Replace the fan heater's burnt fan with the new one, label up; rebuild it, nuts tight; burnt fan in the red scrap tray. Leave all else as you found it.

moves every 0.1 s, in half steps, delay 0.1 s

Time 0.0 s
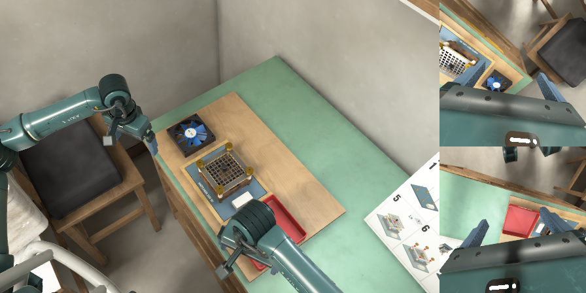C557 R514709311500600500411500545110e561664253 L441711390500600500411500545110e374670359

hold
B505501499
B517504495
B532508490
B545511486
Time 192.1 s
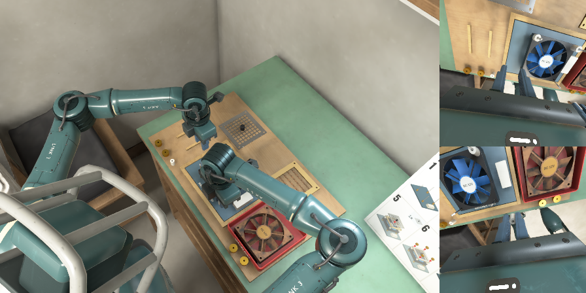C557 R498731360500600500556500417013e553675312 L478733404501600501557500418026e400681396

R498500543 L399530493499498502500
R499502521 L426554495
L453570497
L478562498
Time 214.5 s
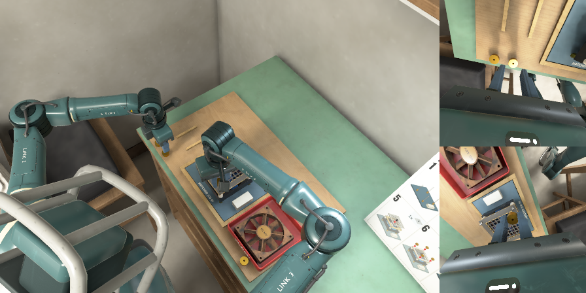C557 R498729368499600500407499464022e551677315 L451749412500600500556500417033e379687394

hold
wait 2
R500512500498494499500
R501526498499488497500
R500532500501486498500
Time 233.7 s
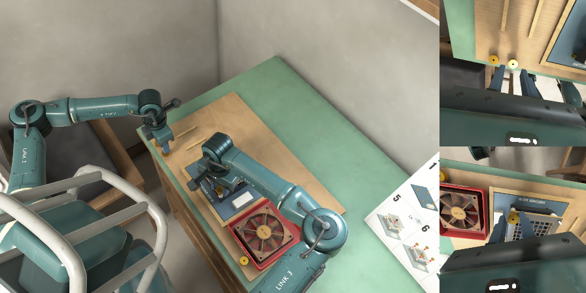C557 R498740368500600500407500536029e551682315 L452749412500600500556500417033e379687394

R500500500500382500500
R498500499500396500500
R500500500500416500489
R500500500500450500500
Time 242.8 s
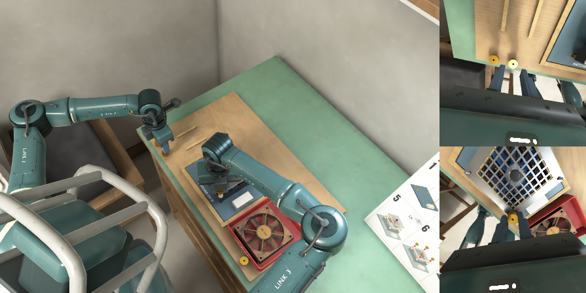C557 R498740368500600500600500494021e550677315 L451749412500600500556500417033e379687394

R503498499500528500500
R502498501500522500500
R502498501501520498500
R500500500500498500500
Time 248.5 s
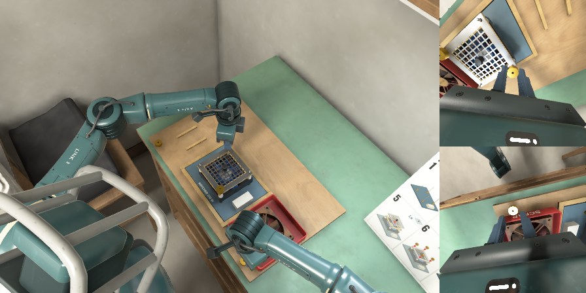C557 R513749323500600500443500582031e572688276 L504737406500600500520500598023e431680389

L500514500
L500514500
L500514500
hold
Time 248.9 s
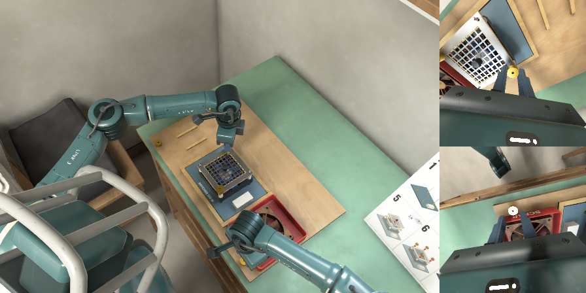C557 R513749323500600500443500582031e572688276 L504739406500600500520500598023e431681389

L500502500
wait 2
L500502500500532500500
L500502500500568500500
L500502500500596500500
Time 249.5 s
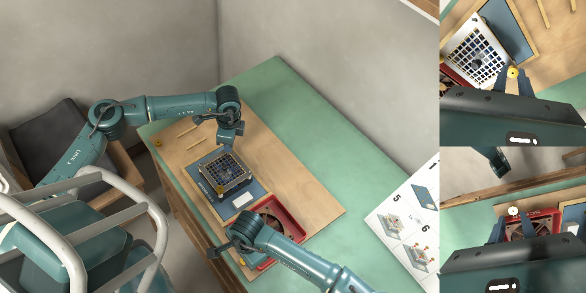C557 R513749322500600500443500582031e572688276 L504739406500600500536500593022e431682389

L500502500502612501500
L500502500502620501500
L500502500502622501500
L500502500502622501500
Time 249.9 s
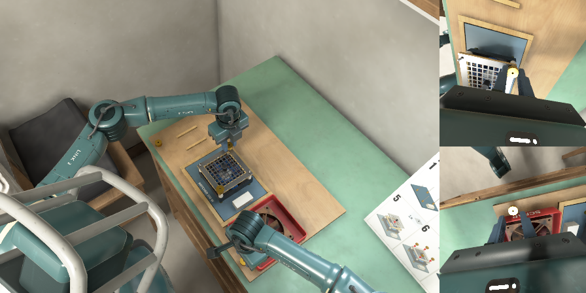C557 R513749322500600500443500582031e572688276 L504739406500600500593500537022e431682389

L500502500500622500500
L500502500500622500500
L500502500500622500500
L500502500502622501500
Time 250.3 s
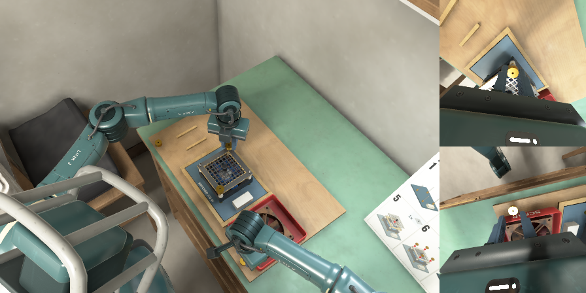C557 R513749323500600500443500582031e572688276 L504739406500600500587500450022e431683389

L500502500503622499500
L500502500500622500500
L500502500500622500500
L500502500502622501500
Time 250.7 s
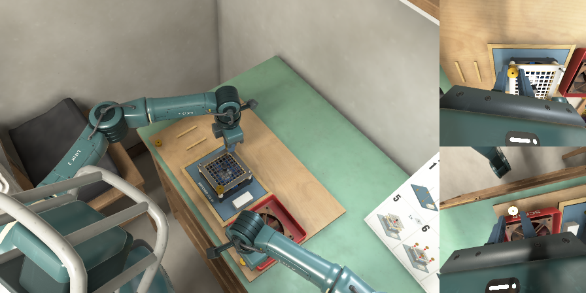C557 R513749322500600500443500582031e572688276 L504739406500600500504500400022e431684389

L500502500502620501500
L500502500502620501500
L500502500500622500500
L500504500500622500500
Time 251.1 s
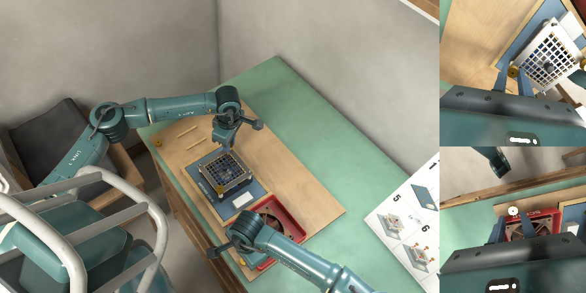C557 R513749323500600500443500582031e572688276 L504739406500600500433500426022e431685389

L500504500502622501500
L500504500502622501500
L500504500502622501500
L500504500500622500500
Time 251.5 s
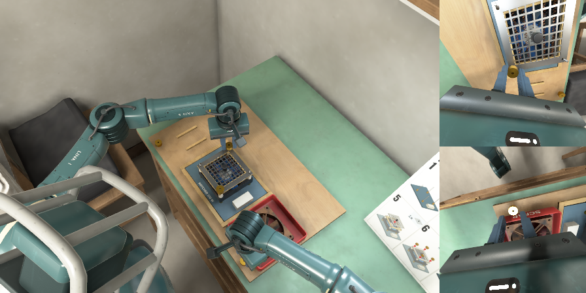C557 R513749322500600500443500582031e572688276 L504739406500600500400500507022e431685389

L500504500500618500500
L500504500500604500500
L500504500502584501510
L500504500502550501507
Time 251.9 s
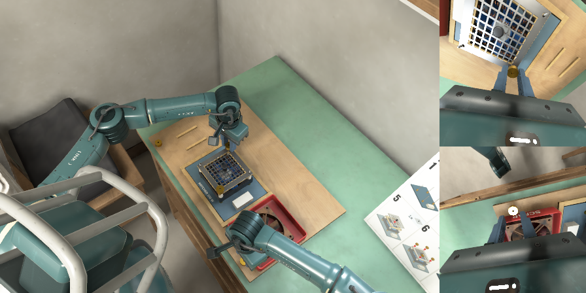C557 R513749322500600500443500582031e572688276 L504740406500600500442500581026e431685389

L500502500500518500500
hold
L500498500500494500500
L500498500500466500500
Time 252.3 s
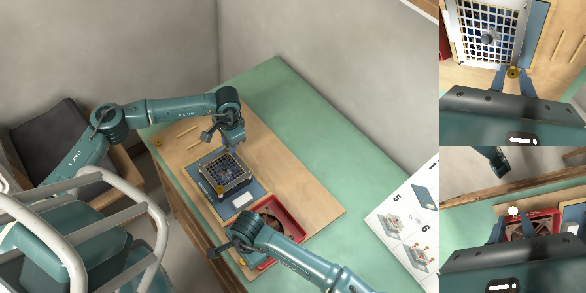C557 R513749323500600500443500582031e572688276 L504740405500600500447500585029e431686389

L500500500500434500500
L500500500500406500500e503492499
L502500501498388499500
L502500501498380499500
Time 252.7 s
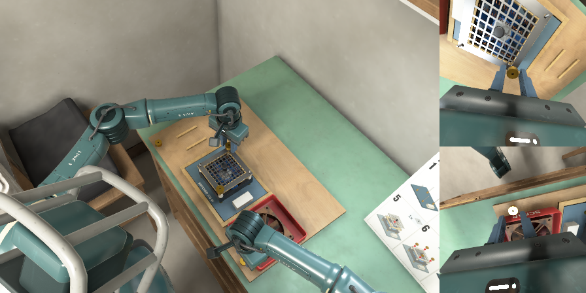C557 R513749322500600500443500582031e572688276 L504740406500600500407500537029e431684389

L500500500500378500500
L500500500500378500500
L500500500498378499500
L500500500498380499500
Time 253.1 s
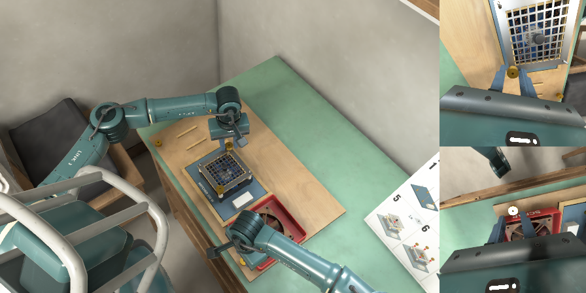C557 R513749322500600500443500582031e572688276 L504740406500600500408500460029e431684389

L500500500500380500500
L500500500500378500500
L500500500500378500500
L500500500498378499500
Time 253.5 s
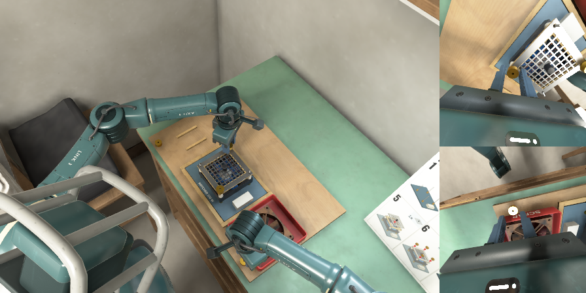C557 R513749323500600500443500582031e572688276 L504740406500600500474500403029e431684389

L501500498498378499500
L500500500500380500500
L500500500500380500500
L500500500500378500500
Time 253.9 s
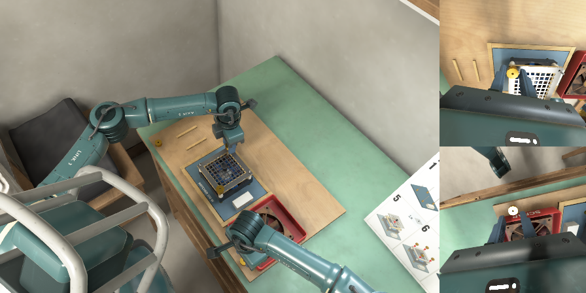C557 R513749323500600500443500582031e572688276 L504740406500600500568500427029e431684389

L499500502500378500500
L500500500500378500500
L500500500498378499500
L500500500498380499500
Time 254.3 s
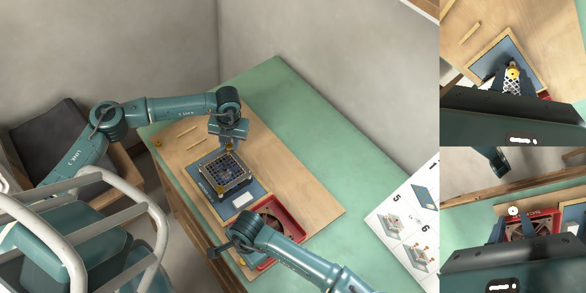C557 R513749323500600500443500582031e572688276 L504740406500600500600500497029e431683389

L500500500500380500500
L500500500500378500500e501486498
L500500500498380499500
L500500500498396499500
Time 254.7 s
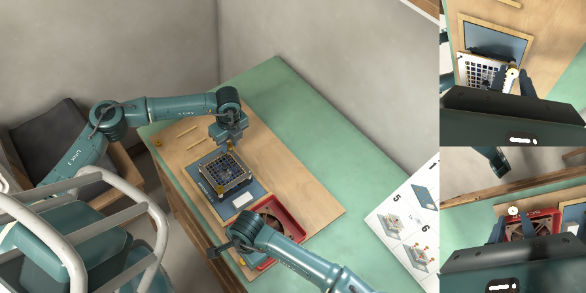C557 R513749323500600500443500582031e572688276 L504740406500600501565499576029e431681389

L498500499498416499489
L500500500500450500500
hold
L500500500
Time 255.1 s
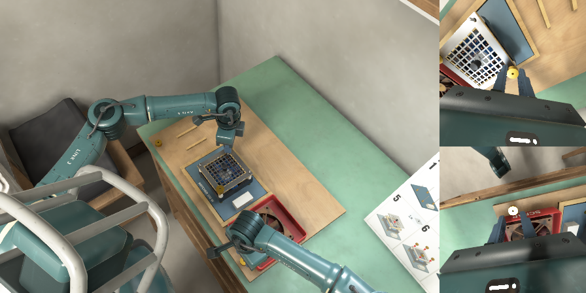C557 R513749322500600500443500582031e572688276 L504740406500600500520500598022e431681389

hold
hold
L500500500500534500500
L500500500500570500500
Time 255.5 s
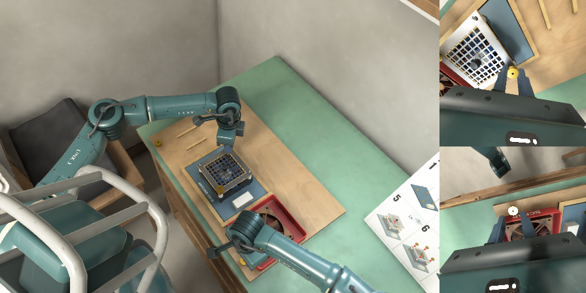C557 R513749323500600500443500582031e572688276 L504740406500600500536500593022e431681389

L500500500500596500500
L500500500502612501500
L500500500502620501500
L500500500502620501500
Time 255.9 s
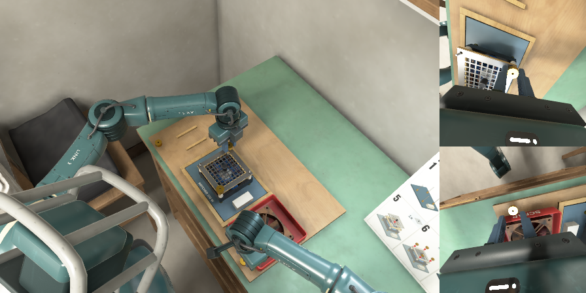C557 R513749323500600500443500582031e572688276 L504740406500600500588500547022e431682389

L500500500502620501500
L500500500502622501500
L500500500502622501500
L500500500502622501500
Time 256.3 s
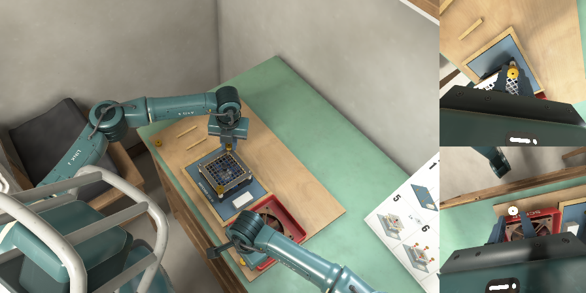C557 R513749323500600500443500582031e572688276 L504740406500600500587500451022e431683389

L500500500500622500500
L500498500500622500500
L500498500502622501500
L500498500502622501500
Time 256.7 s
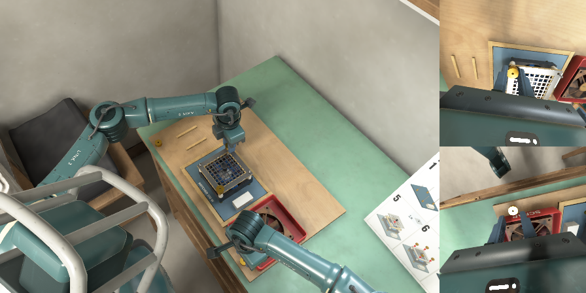C557 R513749323500600500443500582031e572688276 L504740406500600500515500401022e431684389

L500498500500622500500
L500498500500622500500
L500498500500620500500
L500498500501620498500
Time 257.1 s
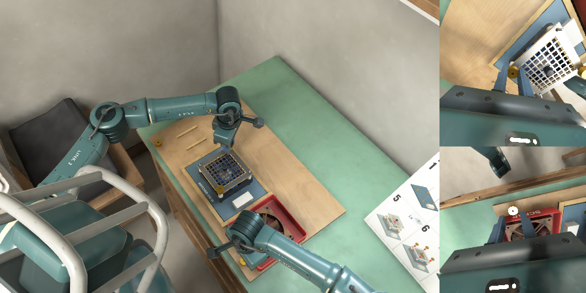C557 R513749323500600500443500582031e572688276 L504740406500600500441500419022e431684389

L500498500503622499500
L500498500502622501500
L500498500502622501500
L500498500500622500500
